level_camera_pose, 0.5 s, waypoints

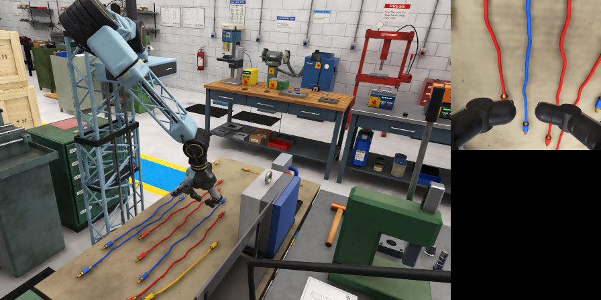R -52 645 973, 8 97 23, -86 -5 52, 20, tips 0 -23 158, 30 122 159, 0 20 160, -30 123 158. Base. Camera 746, 2 40 92, 100 -5 0
R487661493508597523414495552020t500500500i500500500m500500500r500500500 B500500500

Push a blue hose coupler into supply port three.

R500665520513594532412496547020i500503498r500502498
